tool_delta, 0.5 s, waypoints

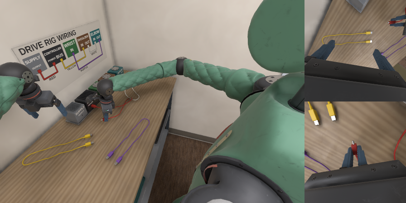R -272 606 580, -19 98 -8, -40 0 92, 13. L -440 433 439, -1 98 17, 100 0 9, 110. Base. Camera 1485, 0 64 77, 100 0 0

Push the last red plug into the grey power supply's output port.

R570543525485501572487 L500500500500500500500 B500500500
